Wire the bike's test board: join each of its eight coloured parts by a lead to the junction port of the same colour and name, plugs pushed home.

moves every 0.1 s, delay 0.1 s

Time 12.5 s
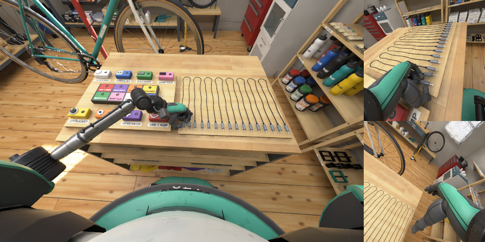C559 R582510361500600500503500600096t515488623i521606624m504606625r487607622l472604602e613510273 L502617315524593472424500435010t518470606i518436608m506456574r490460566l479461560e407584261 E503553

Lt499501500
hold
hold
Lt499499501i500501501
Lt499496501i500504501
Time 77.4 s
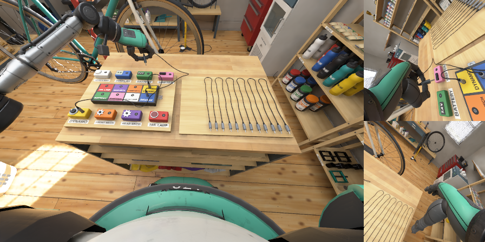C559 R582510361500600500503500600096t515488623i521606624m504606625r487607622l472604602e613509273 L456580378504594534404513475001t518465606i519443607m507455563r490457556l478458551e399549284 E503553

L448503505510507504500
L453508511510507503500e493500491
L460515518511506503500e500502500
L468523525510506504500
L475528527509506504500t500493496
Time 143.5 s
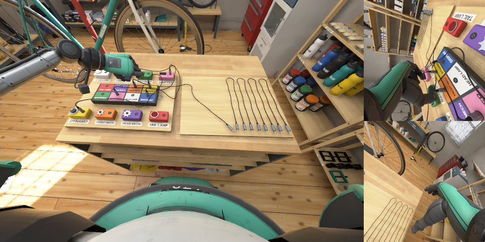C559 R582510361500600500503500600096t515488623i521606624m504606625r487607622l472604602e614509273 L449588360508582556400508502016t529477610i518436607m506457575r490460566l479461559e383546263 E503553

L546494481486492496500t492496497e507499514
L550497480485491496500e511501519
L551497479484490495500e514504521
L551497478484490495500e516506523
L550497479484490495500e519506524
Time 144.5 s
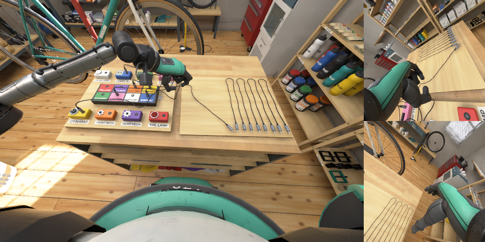C559 R582511361500600500503500600096t515488623i521606624m504606625r487607622l472604602e613509273 L500584337513599508409515462010t517471606i518436607m506457575r490460566l479461559e400551284 E503553

L548503480485491495500e530508519
L547509480485491495500e531512515
L545519481484490494500e531517510
L542527482484490494500
L540531483485490495500
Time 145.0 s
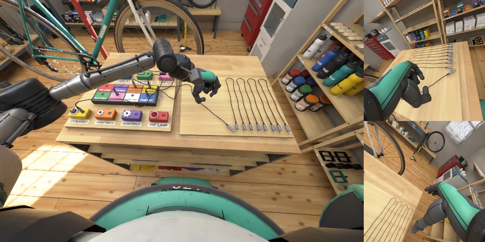C559 R582511361500600500503500600096t515488623i521606624m504606625r487607622l472604602e613509273 L527588326523596482419509443010t517471606i518436607m506457575r490460566l479461559e416557293 E503553

L538532483486491496500
L530531487489493496500
L520528491492495497500
L509521495496497498500
L502513498
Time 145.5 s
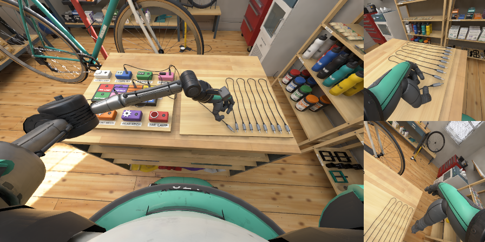C559 R582511361500600500503500600096t515488623i521606624m504606625r487607622l472604602e613509273 L545604318534587464428500430010t517471606i518436607m506457575r490460566l479461559e430568293 E503553

hold
hold
L500500500
L500500500
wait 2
L504503496500504500500
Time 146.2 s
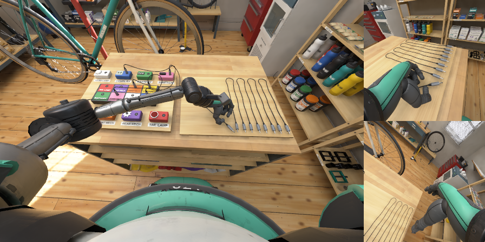C559 R582511361500600500503500600096t515488623i521606624m504606625r487607622l472604602e613509273 L546608318535586464429500430010t517471606i518436607m506457575r490460566l479461559e431570292 E503553

L509507492500508500500
L513510490500511501500
L514512489501512500500
L510512491501508500500
L505512494
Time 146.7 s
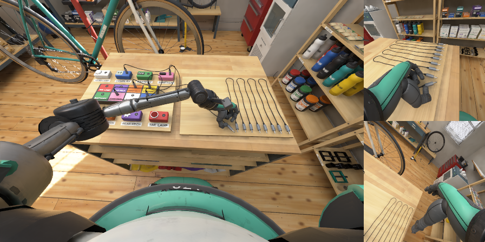C559 R582511361500600500503500600096t515488623i521606624m504606625r487607622l472604602e613509273 L551612314529587460419500441010t517471606i518436607m506457575r490460566l479461559e436571293 E503553

L501510497
L500508499
L500506500
L500504500
hold
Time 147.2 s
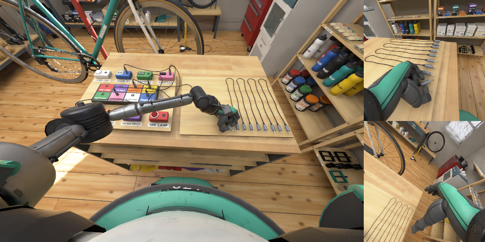C559 R582511361500600500503500600096t515488623i521606624m504606625r487607622l472604602e613509273 L552617312528587459418500443010t518471606i518436607m506457575r490460566l479461559e438573292 E503553

Li500499501
hold
hold
Lt500499501i500501501
Lt499496501i500504501
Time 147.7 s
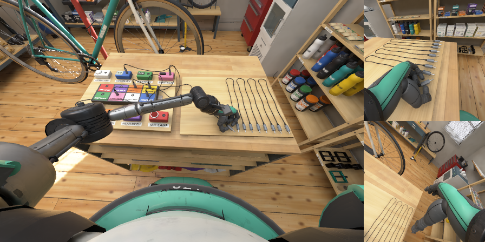C559 R582511361500600500503500600096t515488623i521606624m504606625r487607622l472604602e613509273 L552617313528587459418500443010t518471606i518436607m506457575r490460566l479461559e438573292 E503553

Li500505500
Lt499496500i500505500
Lt499497500i500505500
Li500505500
Lt499500500i500501500
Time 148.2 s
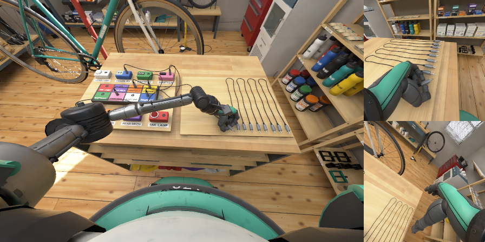C559 R582511361500600500503500600096t515488623i521606624m504606625r487607622l472604602e613509273 L552617313528587459418500443003t518467606i518441608m506457574r490460566l479461559e438573292 E503553

Lt499500499i500501499m500500499
Lt500497498i501503498m500500497r500500497l500500498
Li501504498l501500497
Lt500495498i501505498m500500497r500500497
Lm500500497r500500497l501499497
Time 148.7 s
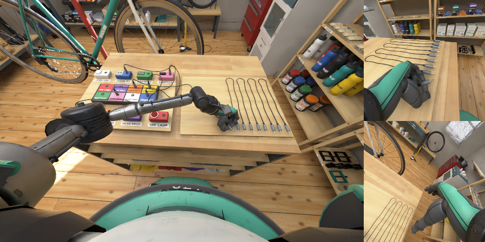C559 R582511361500600500503500600096t515488623i521606624m504606625r487607622l472604602e613509273 L552617313528587459418500443001t518466605i519443607m507457572r490460564l479461558e438573292 E503553

Lm500500497r500500497
Lm500500497r500500497l500500498
Lm500500497r500500497l500500498
hold
Lm500500497r500499498l500499498
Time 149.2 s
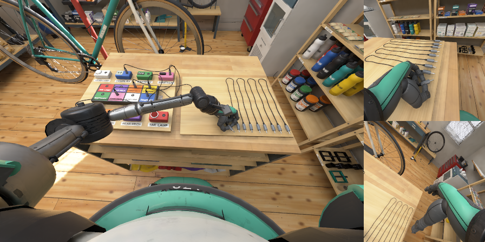C559 R582511361500600500503500600096t515488623i521606624m504606625r487607622l472604602e613509273 L552617313528587459418500443000t518465605i519443607m507457567r491460559l479460554e438573292 E503553

hold
hold
Lm500499498r499499499l500499499
Lt500494498i501507498
L500500499t501490495i502511495m500499499r499498499
L500496500t501488494i502512493
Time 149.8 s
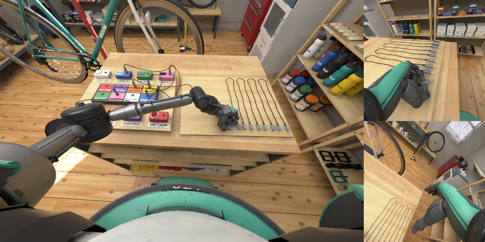C559 R582511361500600500503500600096t515488623i521606624m504606625r487607622l472604602e613509273 L552617313528587460418500443001t518465605i519444607m507456563r490459557l479459552e438573292 E503553

L500489500t502486493i502513492e498493505
L499480501t501490496i499510495r500499499
L496474501501500501500t501494498i500507497m500499499l500500499
L490471502503500501500
L476476505506501502500t501493497
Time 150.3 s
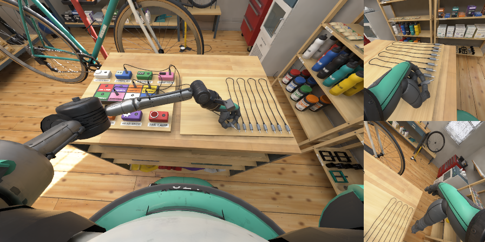C559 R582510361500600500503500600096t515488623i521606624m504606625r487607622l472604602e613509273 L552609313528587460418500443000t518465606i519444608m507455563r490457556l478458551e437569294 E503553

L462482507508502503500t501491496i501508495
L453485509510503504500t502490495i502510494
L449487510510503505500t502489494i502511493
L449488510511502505500t502487493i502512492e459481490
L449488510511503505500t502486492i499514490
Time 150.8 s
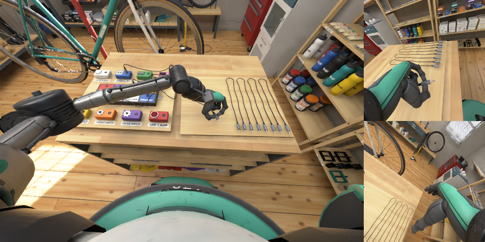C559 R582510361500600500503500600096t515488623i521606624m504606625r487607622l472604602e613509273 L531600317521594474416504446001t518465606i523444609m507454562r490457556l478458551e419562292 E503553

L449489510511503505500t503486492
L448488510511503505500i502513492
L448488510511503505500
L449488510511502505500
L449489510510502505500
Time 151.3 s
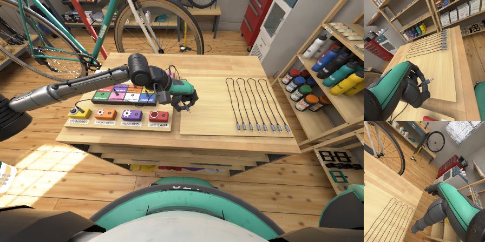C559 R582511361500600500503500600096t515488623i521606624m504606625r487607622l472604602e613509273 L503593323511599494413507451000t518465606i519445608m507454562r490457556l478458551e398553281 E503553

L449489510511503505500
L449490510511503505500
L449489511511502505500
L449489511511502505500t502491496i502509495
L449489510511503505500t501494498i501506497
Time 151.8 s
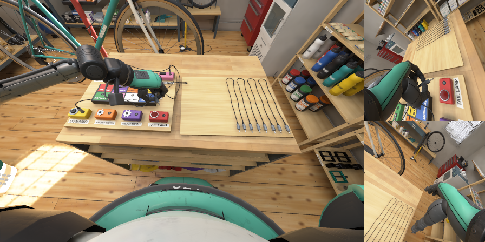C559 R582511361500600500503500600096t515488623i521606624m504606625r487607622l472604602e613509273 L474587329502599515411509456000t518465606i519445608m507454562r490457556l478458551e383543263 E503553

L449489510511502505500
L449490510511502505500i501506496
L449490510511502505500
L449492507511502504500
L453500499511503504500
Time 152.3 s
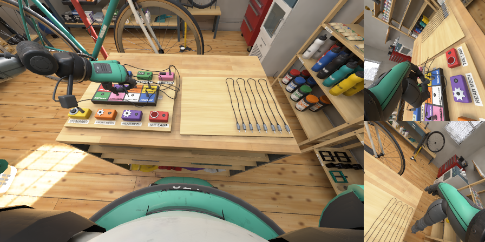C559 R582511361500600500503500600096t515488623i521606624m504606625r487607622l472604602e613509273 L446581334494593536408509462001t519465606i519444608m507454562r490457556l478458551e375532243 E503553

L457510490511503505500e499483462
L463520481511502505500
L470525477510502504500
L479527481506501503500
L488524488504501502500
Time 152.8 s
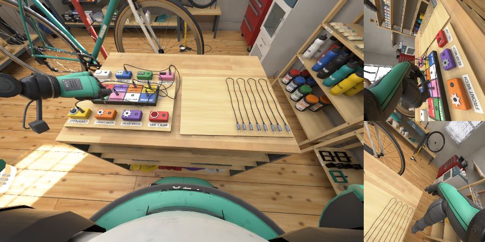C559 R582510361500600500503500600096t515488623i521606624m504606625r487607622l472604602e613509273 L424588328489584554406509468001t519465606i519444608m507454562r490457556l478458551e376522223 E503553

L495517494
L499510498
hold
hold
hold
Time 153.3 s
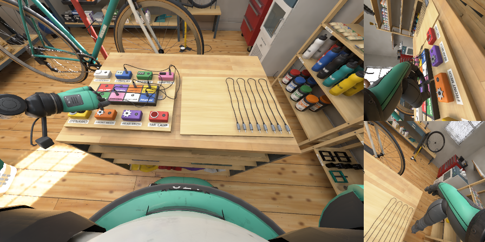C559 R582511361500600500503500600096t515488623i521606624m504606625r487607622l472604602e613509273 L421596325488581557405508469001t519465606i519444608m507454562r490457556l478458551e376522221 E503553

L500500500
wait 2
L500500501
L500503502502500501500
L501506503503500501500t501495498i501506497
L501509505504500501500
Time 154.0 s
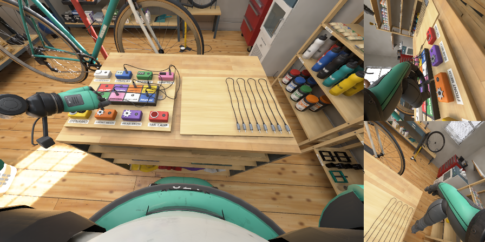C559 R582511361500600500503500600096t515488623i521606624m504606625r487607622l472604602e613509273 L421596326488581558405508469001t519465606i519444608m507454562r490457556l478458551e376523222 E503553

L500510506505500502500i501505497
L501509506
L502507505
L502505505
L501504504
